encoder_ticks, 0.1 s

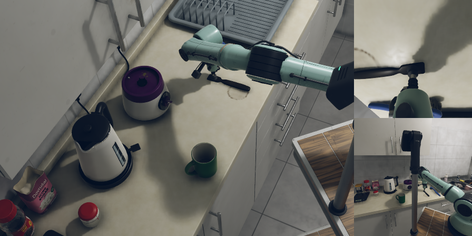R joints -68 70 -43 69 47 61 60, 751 364 4, -4 -4 -100, 64 76 -5, 0. Camera -424 697 1408, 60 -9 -80, -28 -95 -11
1276,2842,1558,2838,2585,2746,2733,0

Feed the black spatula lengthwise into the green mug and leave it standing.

1277,2844,1560,2839,2587,2741,2732,0
